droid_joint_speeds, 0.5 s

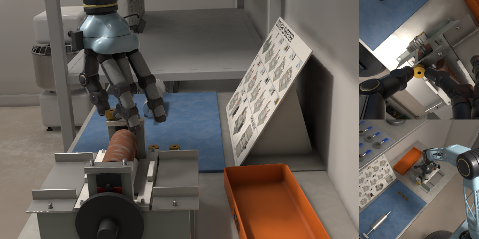R joints 12 30 -7 110 6 41 13, 646 -190 195, 0 0 -100, 80 -60 0, 17, tips 0 -21 175, 30 99 175, 0 19 178, -30 98 175. Torso joints 541. Camera 892 -1083 503, -12 93 -35, 99 12 -4

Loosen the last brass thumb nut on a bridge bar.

[0.41, 0.00, 0.50, 0.01, -0.38, -0.01, -1.54, 0.99, 0.000, 0.000, 0.000, 0.000, -0.002, 0.000, 0.000, 0.000, 0.000, 0.000, 0.000, 0.000, 0.001]
